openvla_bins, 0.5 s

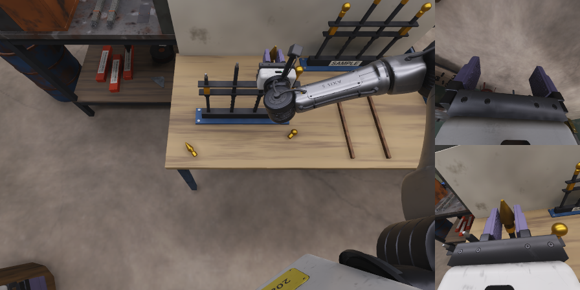R 161 -258 598, 0 -90 44, 100 1 1, 26. L -471 362 479, 0 37 93, 87 -46 18, 94. Base. Head -30 69. Camera 816, 0 -37 -93

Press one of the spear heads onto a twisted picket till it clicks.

128 134 136 128 128 128 0 128 128 128 128 128 128 255 128 128 128 128 128
